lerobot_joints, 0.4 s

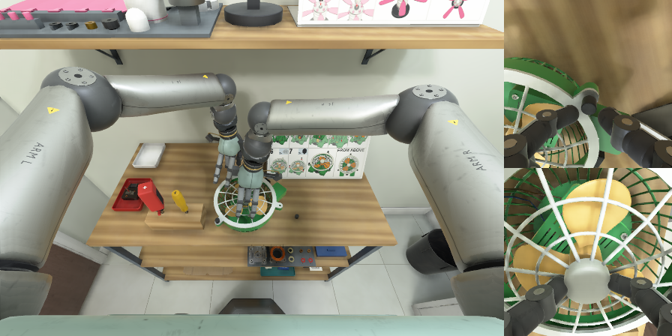R joints 92 14 -104 94 -68 5 -11, 492 22 121, -4 16 -99, -100 -2 4, 32, tips 0 -26 144, 23 78 145, 0 24 145, -23 77 145. L joints 98 11 -115 68 -67 21 -58, 612 60 134, -5 -10 -99, 89 -45 0, 16, tips 0 18 144, 23 -102 129, 0 -16 147, -23 -100 132. Torso joints 774. Base. Head 0 50. Camera 130 -1 696, 64 0 -77, 0 -100 0
{"right_j1.pos": 92.2, "right_j2.pos": 13.8, "right_j3.pos": -104.1, "right_j4.pos": 93.5, "right_j5.pos": -67.6, "right_j6.pos": 5.4, "right_j7.pos": -10.6, "right_grip.pos": 26, "right_thumb_x.pos": 0.0, "right_thumb_y.pos": -26.1, "right_thumb_z.pos": 143.7, "right_index_x.pos": 23.0, "right_index_y.pos": 77.9, "right_index_z.pos": 144.6, "right_middle_x.pos": 0.0, "right_middle_y.pos": 23.8, "right_middle_z.pos": 145.3, "right_ring_x.pos": -23.0, "right_ring_y.pos": 77.4, "right_ring_z.pos": 144.6, "left_j1.pos": 97.6, "left_j2.pos": 11.0, "left_j3.pos": -114.6, "left_j4.pos": 68.2, "left_j5.pos": -67.3, "left_j6.pos": 20.9, "left_j7.pos": -57.6, "left_grip.pos": 12, "left_thumb_x.pos": 0.0, "left_thumb_y.pos": 17.9, "left_thumb_z.pos": 144.5, "left_index_x.pos": 23.0, "left_index_y.pos": -102.4, "left_index_z.pos": 129.4, "left_middle_x.pos": 0.0, "left_middle_y.pos": -15.5, "left_middle_z.pos": 146.6, "left_ring_x.pos": -23.0, "left_ring_y.pos": -99.6, "left_ring_z.pos": 131.8, "t1.pos": 774.0, "forward.pos": 0.0, "left.pos": 0.0, "turn_left.pos": 0.0, "pan.pos": 0.1, "tilt.pos": 50.1}

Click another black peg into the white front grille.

{"right_j1.pos": 91.3, "right_j2.pos": 13.3, "right_j3.pos": -104.9, "right_j4.pos": 92.9, "right_j5.pos": -66.9, "right_j6.pos": 4.4, "right_j7.pos": -11.1, "right_grip.pos": 14, "right_thumb_x.pos": 0.0, "right_thumb_y.pos": 6.1, "right_thumb_z.pos": 129.2, "right_index_x.pos": 23.0, "right_index_y.pos": 78.9, "right_index_z.pos": 144.9, "right_middle_x.pos": 0.0, "right_middle_y.pos": -23.6, "right_middle_z.pos": 118.7, "right_ring_x.pos": -23.0, "right_ring_y.pos": 77.5, "right_ring_z.pos": 144.5, "left_j1.pos": 97.6, "left_j2.pos": 10.9, "left_j3.pos": -114.8, "left_j4.pos": 67.8, "left_j5.pos": -67.3, "left_j6.pos": 21.2, "left_j7.pos": -57.8, "left_grip.pos": 2, "left_thumb_x.pos": 0.0, "left_thumb_y.pos": 12.7, "left_thumb_z.pos": 144.5, "left_index_x.pos": 23.0, "left_index_y.pos": -102.4, "left_index_z.pos": 128.9, "left_middle_x.pos": 0.0, "left_middle_y.pos": -7.8, "left_middle_z.pos": 146.6, "left_ring_x.pos": -23.0, "left_ring_y.pos": -102.2, "left_ring_z.pos": 129.3, "t1.pos": 773.0, "forward.pos": 0.0, "left.pos": 0.2, "turn_left.pos": 0.0, "pan.pos": 0.1, "tilt.pos": 50.0}
